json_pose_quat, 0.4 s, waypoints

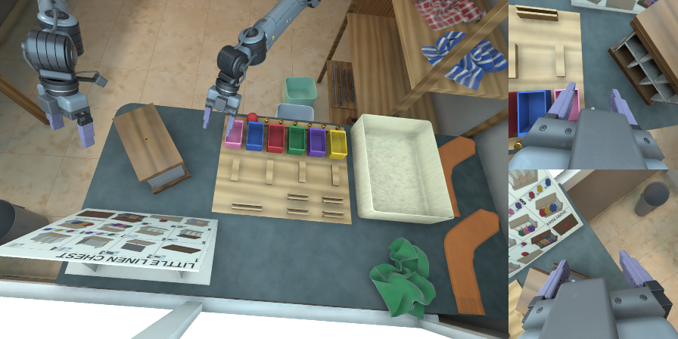R 385 -375 220, 36 -31 -88, -65 -76 0, 94. L 365 1 121, 43 -33 -84, -47 -87 10, 65. Base. Camera 792 -10 796, -36 14 -92, 20 98 7
{"right": {"position": [0.385, -0.375, 0.220], "rotation": [0.085, 0.909, -0.336, 0.231], "gripper": 0.094}, "left": {"position": [0.365, 0.001, 0.121], "rotation": [0.116, 0.933, -0.222, 0.260], "gripper": 0.065}, "base": [0.000, 0.000, 0.000]}

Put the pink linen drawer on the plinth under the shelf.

{"right": {"position": [0.385, -0.375, 0.219]}, "left": {"position": [0.303, 0.070, 0.079], "rotation": [0.046, 0.931, -0.129, 0.339]}}
